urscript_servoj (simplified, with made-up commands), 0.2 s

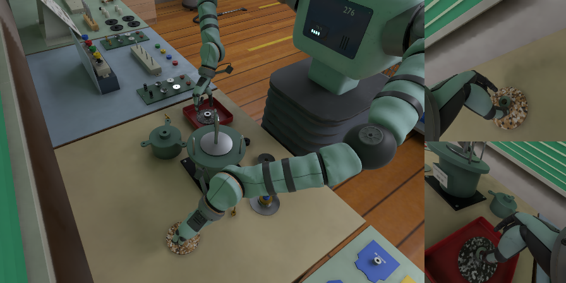R joints 39 79 -78 125 24 -37 99, 359 -231 61, -5 27 -96, 98 19 0, 34, tips 13 7 104, 13 71 106, 5 36 62. L joints 64 29 -76 51 52 -43 96, 659 146 39, 11 -29 -95, -94 -34 0, 25, tips 13 -13 104, 13 -66 106, 6 -37 62. Torso joints 315. Base. Camera 761 421 686, -38 -57 -73, -84 54 2
right: servoj([0.6845, 1.3714, -1.3604, 2.1879, 0.4127, -0.6526, 1.7263])
right: rq_move(148)
right: set_thumb([0.013, 0.007, 0.104])
right: set_index([0.013, 0.071, 0.106])
right: set_middle([0.005, 0.036, 0.062])
left: servoj([1.1221, 0.5042, -1.3292, 0.8951, 0.9158, -0.7587, 1.6775])
left: rq_move(175)
left: set_thumb([0.013, -0.013, 0.104])
left: set_index([0.013, -0.066, 0.106])
left: set_middle([0.006, -0.037, 0.062])
set_torso([0.315])
set_base([0.000, 0.000, 0.0000])

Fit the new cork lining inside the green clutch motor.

right: servoj([0.6851, 1.3686, -1.3615, 2.1830, 0.4141, -0.6497, 1.7235])
right: set_index([0.013, 0.072, 0.106])
left: servoj([1.1213, 0.5004, -1.3300, 0.8878, 0.9187, -0.7533, 1.6712])
left: set_index([0.013, -0.065, 0.105])
